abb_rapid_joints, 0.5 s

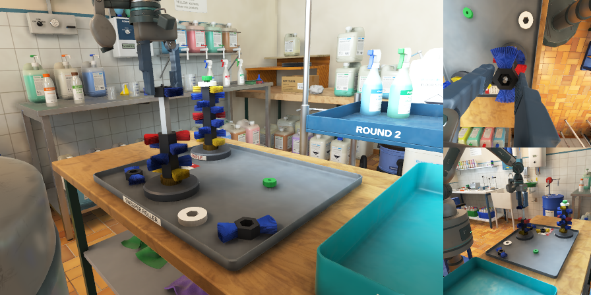R joints -12 30 103 0 47 -41, 558 114 252, -1 0 -100, -79 61 1, 43. Torso joints 275. Camera 15 -298 303, 87 41 -28, 41 -91 -4
MoveAbsJ [-12.2,30.5,103.0,0.2,46.9,-40.6], vmax, fine, tool0;
g_MoveTo 43.2;
Set_torso [275.4];

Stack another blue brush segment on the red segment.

MoveAbsJ [-12.1,36.8,104.5,0.2,39.0,-40.6], vmax, fine, tool0;
g_MoveTo 33.4;
